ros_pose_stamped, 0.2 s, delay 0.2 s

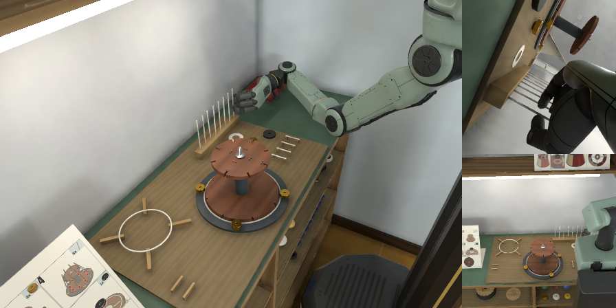R 711 -112 99, 85 50 -18, -50 86 0, 5, tips 22 39 128, 24 74 131, 8 53 90, -14 48 80. Base. Camera 105 840 779, 42 -65 -63, -86 -51 -5
pose: {position: {x: 0.7108, y: -0.1116, z: 0.0988}, orientation: {x: -0.199, y: 0.742, z: 0.168, w: 0.618}}
gripper: {position: 0.0053}
thumb: {thumb_x: 0.0223, thumb_y: 0.0388, thumb_z: 0.1285}
index: {index_x: 0.0239, index_y: 0.0739, index_z: 0.1308}
middle: {middle_x: 0.0081, middle_y: 0.0526, middle_z: 0.0897}
ring: {ring_x: -0.0137, ring_y: 0.0481, ring_z: 0.0800}
base: {forward: 0.0000, left: 0.0000, turn_left: 0.000}

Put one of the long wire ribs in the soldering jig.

pose: {position: {x: 0.7109, y: -0.1117, z: 0.0790}, orientation: {x: -0.199, y: 0.742, z: 0.168, w: 0.618}}
gripper: {position: 0.0050}
thumb: {thumb_x: 0.0222, thumb_y: 0.0391, thumb_z: 0.1279}
index: {index_x: 0.0239, index_y: 0.0737, index_z: 0.1304}
middle: {middle_x: 0.0080, middle_y: 0.0526, middle_z: 0.0899}
ring: {ring_x: -0.0137, ring_y: 0.0481, ring_z: 0.0797}
